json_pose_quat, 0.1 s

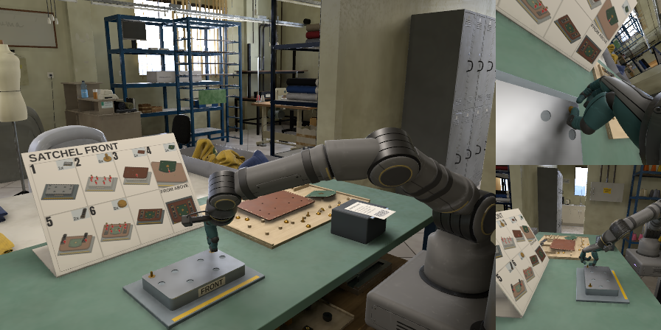R 493 341 43, 6 -3 -100, 86 -50 7, 5, tips 14 27 90, 15 52 92, 5 36 62. Base. Camera -163 855 450, 70 -68 -24, -70 -72 -1
{"arm": {"position": [0.493, 0.341, 0.043], "rotation": [0.031, 0.867, 0.497, 0.020], "gripper": 0.005, "thumb": [0.014, 0.027, 0.090], "index": [0.015, 0.052, 0.092], "middle": [0.005, 0.036, 0.062]}, "base": [0.000, 0.000, 0.000]}

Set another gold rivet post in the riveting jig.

{"arm": {"position": [0.487, 0.332, 0.062], "middle": [0.005, 0.036, 0.063]}}
